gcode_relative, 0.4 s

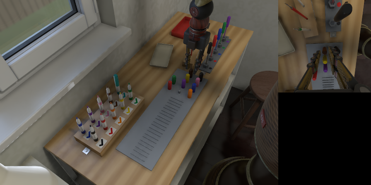R 440 -283 70, -1 0 -100, -94 35 1, 28. Camera 463 476 755, 19 -63 -76, -97 -23 -6

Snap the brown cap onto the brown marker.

G91 G1 X0.0 Y0.0 Z-21.1
